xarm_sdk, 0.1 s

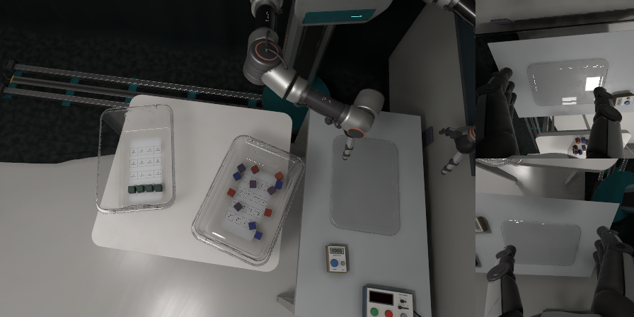R 573 -26 954, -1 0 -100, -100 6 1, 126, tips 0 -75 145, 23 74 147, 0 74 147, -23 74 146. L 653 333 952, -1 -1 -100, 93 -36 -1, 126, tips 0 76 145, 23 -74 147, 0 -74 147, -23 -74 147. Base. Camera 1012 -434 2010, -34 2 -94, 6 100 0
right.set_servo_cartesian([573.3, -25.9, 954.1, 179.6, 0.1, -93.5])
right.set_gripper_position(850)
right.move_thumb(0.0, -75.3, 144.8)
right.move_index(23.0, 73.9, 146.5)
right.move_middle(0.0, 73.8, 146.5)
right.move_ring(-23.0, 74.2, 146.5)
left.set_servo_cartesian([653.0, 333.3, 952.1, -179.7, 0.4, 69.2])
left.set_gripper_position(850)
left.move_thumb(0.0, 75.7, 144.9)
left.move_index(23.0, -74.1, 146.5)
left.move_middle(0.0, -74.1, 146.5)
left.move_ring(-23.0, -74.1, 146.5)
base.move(0.0, 0.0, 0.0)

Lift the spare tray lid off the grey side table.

right.set_servo_cartesian([573.0, -26.0, 954.4, 179.6, 0.1, -93.5])
right.move_thumb(0.0, -76.2, 145.0)
right.move_index(23.0, 73.8, 146.1)
right.move_middle(0.0, 73.7, 146.6)
right.move_ring(-23.0, 73.9, 146.4)
left.set_servo_cartesian([652.4, 332.8, 952.3, -179.7, 0.4, 69.2])
base.move(0.1, 0.4, 0.0)
